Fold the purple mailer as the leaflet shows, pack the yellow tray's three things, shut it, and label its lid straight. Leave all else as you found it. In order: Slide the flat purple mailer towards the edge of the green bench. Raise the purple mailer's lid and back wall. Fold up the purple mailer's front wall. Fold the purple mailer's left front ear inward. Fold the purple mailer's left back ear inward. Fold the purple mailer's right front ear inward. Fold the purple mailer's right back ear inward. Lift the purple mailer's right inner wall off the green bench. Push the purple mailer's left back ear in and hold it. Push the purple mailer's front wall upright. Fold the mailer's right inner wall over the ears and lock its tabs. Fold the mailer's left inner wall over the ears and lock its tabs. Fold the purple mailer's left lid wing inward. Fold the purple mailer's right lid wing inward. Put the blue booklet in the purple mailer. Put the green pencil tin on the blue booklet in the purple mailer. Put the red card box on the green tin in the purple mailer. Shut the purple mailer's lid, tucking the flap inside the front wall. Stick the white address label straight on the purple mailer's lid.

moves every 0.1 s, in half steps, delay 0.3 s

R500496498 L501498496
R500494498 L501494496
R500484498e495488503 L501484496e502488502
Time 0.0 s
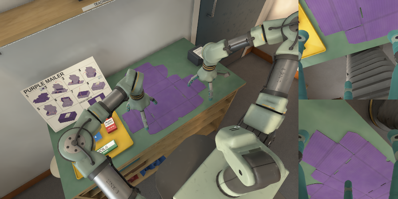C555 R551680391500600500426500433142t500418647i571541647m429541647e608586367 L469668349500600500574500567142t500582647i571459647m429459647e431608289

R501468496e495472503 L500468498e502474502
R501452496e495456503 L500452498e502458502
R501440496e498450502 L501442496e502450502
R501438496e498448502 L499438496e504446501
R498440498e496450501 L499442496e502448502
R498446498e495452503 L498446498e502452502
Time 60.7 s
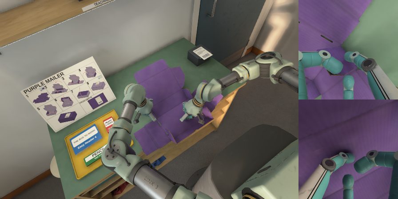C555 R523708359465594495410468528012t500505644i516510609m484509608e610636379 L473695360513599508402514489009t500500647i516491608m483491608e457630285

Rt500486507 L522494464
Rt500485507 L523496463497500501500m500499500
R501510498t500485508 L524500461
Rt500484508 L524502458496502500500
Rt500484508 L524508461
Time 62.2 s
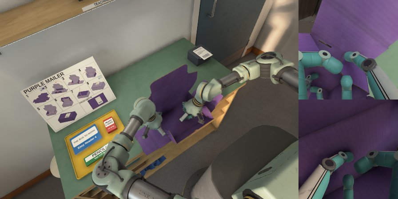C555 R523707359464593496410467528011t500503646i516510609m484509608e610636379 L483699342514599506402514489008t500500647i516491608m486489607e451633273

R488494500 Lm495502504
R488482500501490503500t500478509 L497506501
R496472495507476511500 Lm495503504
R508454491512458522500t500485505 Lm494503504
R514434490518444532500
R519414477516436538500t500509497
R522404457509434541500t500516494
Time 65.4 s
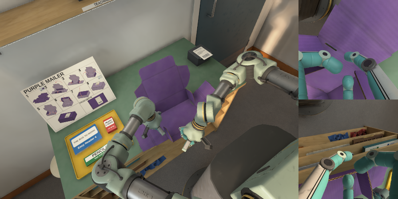C555 R518694316469592478405470508009t500500647i516510609m484509608e588629375 L483697342514599505402514489009t500500647i517491608m484490608e451632274

R537464644510474551500 L450440594504510500500
R518502663535482534500 L445510598504510500500
R500534661551496513500 L457560577504508500500
R490562628542520489500 L478590536
R488582587521544471500 L494586506
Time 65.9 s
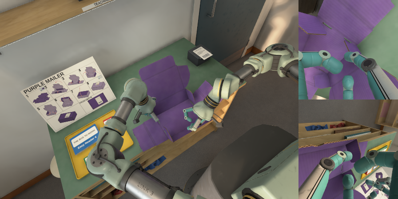C555 R523680332446577467418443500009t500500647i516510609m484509608e617628382 L478678351514599506401514492009t500500647i516491608m484490608e451619280

R489590543497560463500 L504556490
R494586517484566462500 L505524492
R497572505481560467500
R499556502484548473500
R499542502491528485500
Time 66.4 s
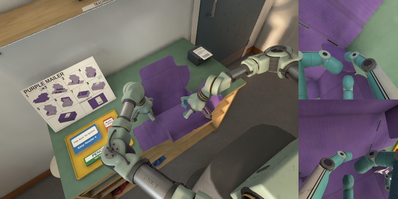C555 R522694359450586494414450502009t500500647i516510609m484509608e618630382 L472693361514599507401515496009t500500647i517491608m484490608e457629286

R501534498495512492500
R501522498
hold
Rt500495503
hold
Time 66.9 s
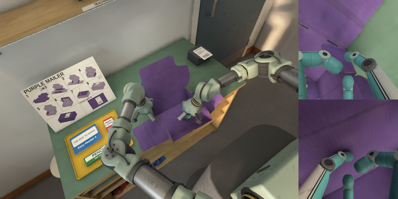C555 R522707360465594498412468535011t500503645i516510609m484509608e608634379 L472694361514599507401514496009t500500647i516491608m484490608e457629286

Rt500493504
R501504498t500492505
L501498498
R501506498t500491506 L500502496
Rt500490506 L501508491
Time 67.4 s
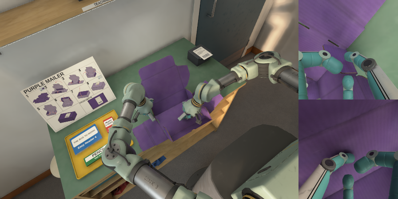C555 R522708360465594498412468535013t500505643i516510609m484509608e608635379 L473694361514599507401514496009t500500647i516491608m484490608e457630286

R501508498t500488507 L503512488
Rt500487507 L507510481
Rt500486507 L512506477
Rt500485508 L514504471498500499500
Rt500485508 L516504467
Rt500484508 L518506464496502500500
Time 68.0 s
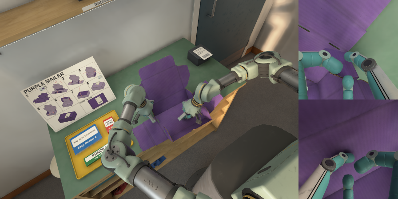C555 R522708360465594498412468535012t500505644i516510609m484509608e608635379 L473696359514599507401514496009t500500647i516491608m484490608e457631285

Rt500484508 L518510464
Rt500483509 L519512467496500500500
Rt500482509 L515514472496500500500m500501501
L513516475
Rt500481509 L509514482
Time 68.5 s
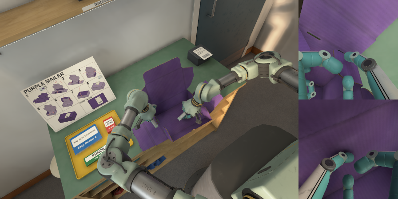C555 R522707360464593498412467535011t500503644i516510609m484509608e608635379 L476697352514599506401514496009t500500647i516491608m483490608e454632280

hold
Rt500480509
Rt500480509
Rt500479509 Lm499500502
hold
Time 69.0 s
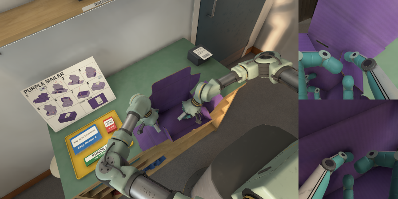C555 R521707361464593498412467535011t500503646i516510609m484509608e608635379 L479699347515599505401515496009t500500647i516491608m484491607e453633277

R499508497t500478509 L500504500
R491498499 L500508500
R488486500502492501500 L500510500m499500502
R495474497506480509500t500480507
R505458492513462520500t500483506
R513438491520446529500t500489503 Lm498501503
R516418482520436536500t500507498 L501508498
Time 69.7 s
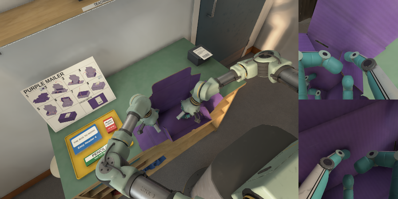C555 R520705361464593498412466533014t500493650i516510609m484509608e607634379 L479699347515599505401515496009t500500647i516491608m485490607e453633277

R518404464515432540500t500514495
R518406426494446536500t500515494 Lm498502504
R515416382465468523500t500512495
R505442349451492500500 Lm497502504
R490472335456510477500t500504498
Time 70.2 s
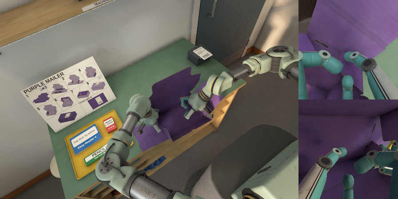C555 R522692358447584492416447495017t500488652i516510609m484509608e619631381 L479699347515599506401515496009t500500647i516491608m485490607e452633276

R472512345477522457500
R456550371501530442500
R452574418515528446500 Lm496501504
R457584471516520463500
R473570505509512482500
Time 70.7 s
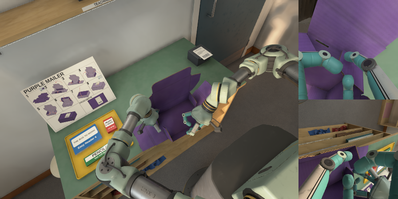C555 R522681327449580467415447503009t500500647i516510609m484509608e611629381 L479699347515599506401515496008t500500647i516491608m485491608e453633276

R491542514
hold
hold
hold
hold
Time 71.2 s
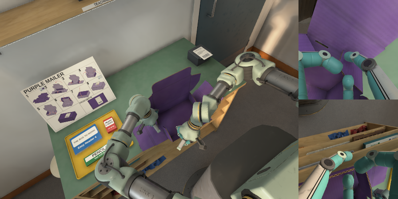C555 R514697318469593480405471513009t500500647i516510609m484509608e586629374 L479699347515599506401515496009t500500647i517491608m484491608e452633276

hold
hold
hold
R495502511 L501508498
R488506523 L502508497
